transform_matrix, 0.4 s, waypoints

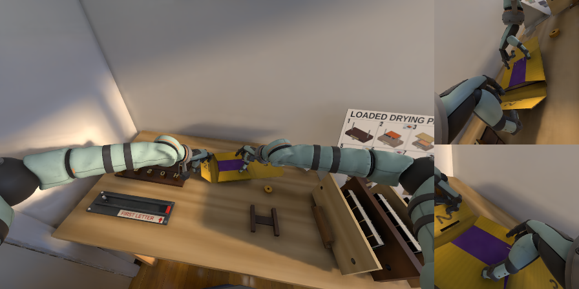R 560 -173 850, 4 42 -91, 100 -2 3, 52, tips 20 -6 103, 14 81 106, 5 37 62. L 545 -23 860, 7 -14 -99, -59 79 -16, 24, tips 16 -15 91, 13 -66 92, 5 -37 63. Base. Head -8 32. Camera 181 -14 1317, 72 -12 -68, -14 -99 3
right matrix: 0.002 0.999 0.039 0.560 0.909 -0.018 0.417 -0.173 0.418 0.035 -0.908 0.850; gripper: 0.052; thumb: 0.020 -0.006 0.103; index: 0.014 0.081 0.106; middle: 0.005 0.037 0.062
left matrix: -0.807 -0.587 0.068 0.545 -0.590 0.794 -0.145 -0.023 0.031 -0.157 -0.987 0.860; gripper: 0.024; thumb: 0.016 -0.015 0.091; index: 0.013 -0.066 0.092; middle: 0.005 -0.037 0.063
base: 0.000 0.000 0.000
head: -0.140 0.559

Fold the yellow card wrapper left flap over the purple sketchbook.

right matrix: 0.005 1.000 0.028 0.559 0.909 -0.016 0.416 -0.172 0.416 0.024 -0.909 0.845; gripper: 0.051; thumb: 0.019 -0.006 0.103; index: 0.013 0.078 0.106
left matrix: -0.602 -0.798 0.001 0.546 -0.779 0.588 -0.218 0.009 0.173 -0.132 -0.976 0.862; gripper: 0.058; thumb: 0.015 0.011 0.103; index: 0.012 -0.086 0.104
head: -0.138 0.558
